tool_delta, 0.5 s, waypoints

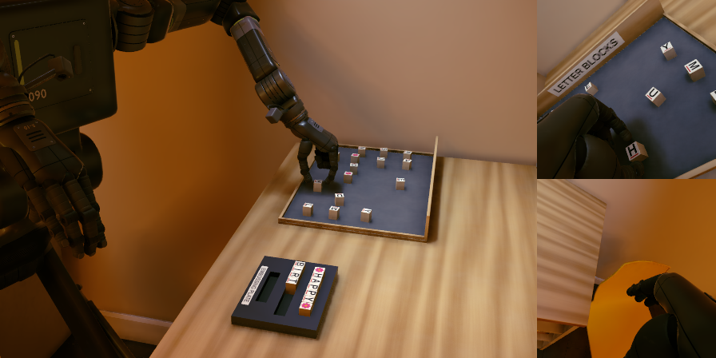R -252 374 697, 0 100 0, 81 0 -59, 96, tips 15 -12 123, 21 106 124, 4 106 125, -13 107 122, -28 104 102. L 113 582 1319, 0 100 0, -97 0 23, 15, tips 15 -25 124, 15 -68 125, 6 -43 74, -10 -40 66, -22 -39 59. Base. Camera 619, 0 41 91, 100 0 0

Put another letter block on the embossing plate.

R499501500500500500500 L500500506500500500490t500495500i500509500m500500499r500500500l500500500 B500500500
